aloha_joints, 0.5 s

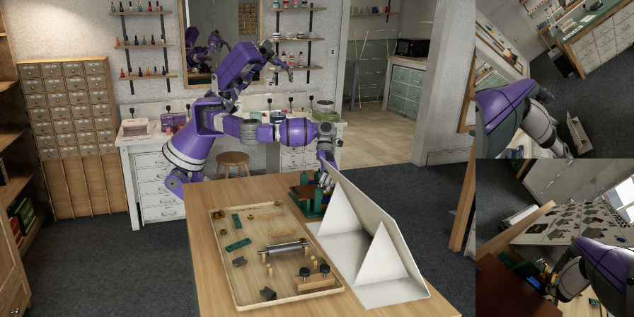R joints 123 57 -90 58 50 -95 65, 552 -575 968, -27 -9 -96, 31 -95 0, 9, tips 16 30 124, 16 64 125, 7 45 63, -10 43 56. L joints 148 78 -65 112 85 -114 47, 402 381 1205, 0 0 -100, -94 -34 0, 96, tips 15 12 123, 21 -106 124, 4 -106 125, -13 -107 122. Torso joints 373. Base. Camera 374 -1795 1580, -11 92 -37, 99 11 -2
[2.587, 1.355, -1.128, 1.953, 1.480, -1.985, 0.825, 1.00, 0.015, 0.012, 0.123, 0.021, -0.106, 0.124, 0.004, -0.106, 0.125, -0.013, -0.107, 0.122, 2.152, 0.992, -1.568, 1.010, 0.865, -1.654, 1.129, 0.09, 0.016, 0.030, 0.124, 0.016, 0.064, 0.125, 0.007, 0.045, 0.063, -0.010, 0.043, 0.056, 0.373, 0.000, 0.000, 0.000]

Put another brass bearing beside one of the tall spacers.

[2.587, 1.355, -1.128, 1.954, 1.480, -1.985, 0.825, 1.00, 0.015, 0.012, 0.123, 0.021, -0.106, 0.124, 0.004, -0.106, 0.125, -0.013, -0.107, 0.122, 2.124, 0.995, -1.564, 1.014, 0.864, -1.635, 1.147, 0.00, 0.021, 0.071, 0.104, 0.023, 0.023, 0.102, 0.007, 0.045, 0.063, -0.010, 0.043, 0.055, 0.373, 0.000, 0.000, 0.000]
